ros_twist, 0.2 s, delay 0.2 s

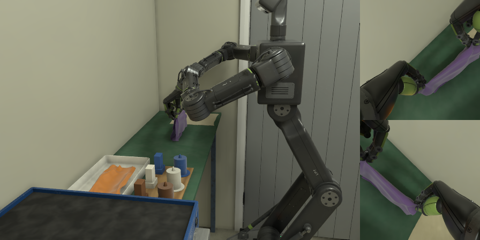R 473 -215 106, -10 -1 -99, 99 13 -10, 0, tips 11 37 126, 23 47 124, 7 51 127, -10 43 56, -22 42 51. L 473 -30 119, -9 1 -100, -98 16 9, 0, tips 15 -42 125, 25 -50 125, 7 -50 126, -10 -43 56, -22 -42 51. Base. Camera 165 1433 532, 18 -94 -28, -98 -18 -2

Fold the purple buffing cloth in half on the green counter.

right_twist: {linear: {x: 0.037, y: 0.002, z: -0.030}, angular: {x: -0.01, y: 0.08, z: 0.00}}
right_gripper: {position: 0.000}
right_thumb: {thumb_x: 0.000, thumb_y: 0.000, thumb_z: 0.000}
right_index: {index_x: 0.000, index_y: 0.000, index_z: 0.000}
right_middle: {middle_x: 0.000, middle_y: 0.000, middle_z: 0.000}
right_ring: {ring_x: 0.000, ring_y: 0.000, ring_z: 0.000}
right_little: {little_x: 0.000, little_y: 0.000, little_z: 0.000}
left_twist: {linear: {x: 0.054, y: 0.001, z: -0.036}, angular: {x: 0.01, y: 0.10, z: 0.00}}
left_gripper: {position: 0.000}
left_thumb: {thumb_x: 0.000, thumb_y: 0.000, thumb_z: 0.000}
left_index: {index_x: 0.000, index_y: 0.000, index_z: 0.000}
left_middle: {middle_x: 0.000, middle_y: 0.000, middle_z: 0.000}
left_ring: {ring_x: 0.000, ring_y: 0.000, ring_z: 0.000}
left_little: {little_x: 0.000, little_y: 0.000, little_z: 0.000}
cmd_vel: {linear: {x: 0.000, y: 0.000}, angular: {z: 0.00}}
